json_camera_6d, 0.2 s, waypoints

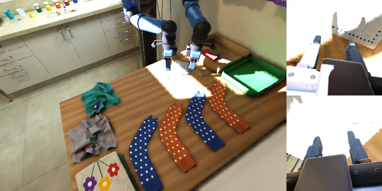R 159 -186 838, 13 67 73, -22 74 -64, 54. L 286 -171 813, 2 66 75, 21 -74 64, 54. Base. Camera 601, -8 -63 -77
{"right": {"position": [0.159, -0.186, 0.838], "rotation": [0.967, 0.080, -0.240, -0.220, 0.737, -0.640], "gripper": 0.054}, "left": {"position": [0.286, -0.171, 0.813], "rotation": [-0.977, -0.147, 0.156, 0.214, -0.735, 0.643], "gripper": 0.054}, "base": [0.000, 0.000, 0.000]}

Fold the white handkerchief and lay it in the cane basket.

{"right": {"position": [0.167, -0.188, 0.843], "rotation": [0.938, 0.160, -0.309, -0.322, 0.735, -0.596], "gripper": 0.054}, "left": {"position": [0.282, -0.166, 0.811], "rotation": [-0.948, -0.228, 0.221, 0.316, -0.733, 0.602], "gripper": 0.054}, "base": [0.000, 0.000, 0.000]}
